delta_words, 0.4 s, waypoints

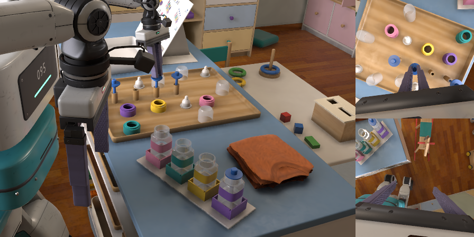R -118 437 546, 0 100 0, -6 0 -100, 128. L -43 657 1395, 13 98 -11, -62 0 -78, 15. Base. Camera 760, 3 52 85, 100 -5 0

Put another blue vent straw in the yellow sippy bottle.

R right 0 L right 3 up 105 near 13 tipaway 0 close 14 B500500500
